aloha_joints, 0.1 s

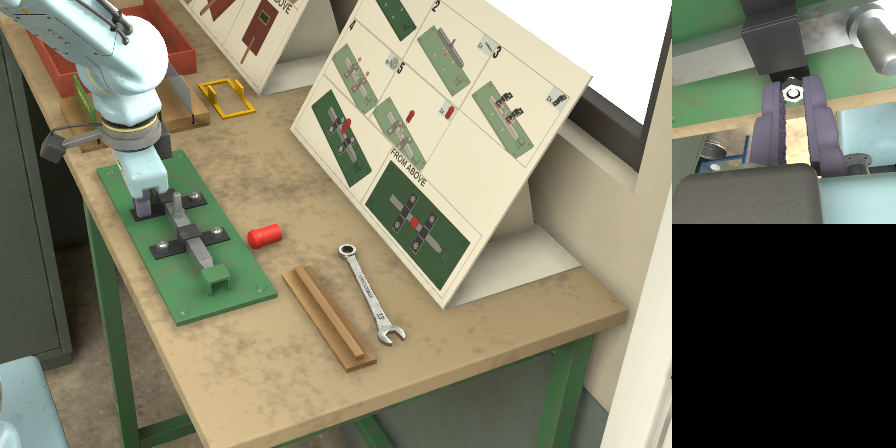R joints -54 15 -13 123 -8 49 28, 344 265 948, 1 0 -100, -4 -100 0, 12. Torso joints 460. Camera 111 -741 1667, 36 72 -60, 90 -43 2
[-0.941, 0.261, -0.220, 2.148, -0.144, 0.851, 0.491, 0.17, 0.460]

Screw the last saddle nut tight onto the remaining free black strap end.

[-1.010, 0.270, -0.311, 2.146, -0.100, 0.853, 0.909, 0.00, 0.460]
